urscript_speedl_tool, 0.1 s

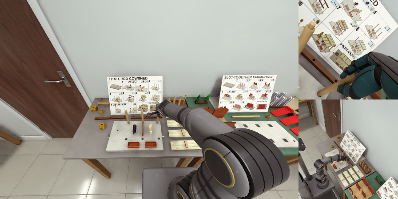R 59 532 437, -1 100 5, -1 -5 100, 10, tips 12 27 104, 20 49 105, 5 50 105. Base. Camera 662, 0 68 74, 100 0 0

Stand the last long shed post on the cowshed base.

speedl(in_tool([0.000, 0.009, -0.073, 0.00, 0.00, 0.00]), a=5)
rq_move(193)
set_thumb([-0.001, -0.050, -0.001])
set_index([0.000, 0.057, 0.000])
set_middle([0.000, 0.047, 0.000])
set_base([0.000, 0.000, 0.00])
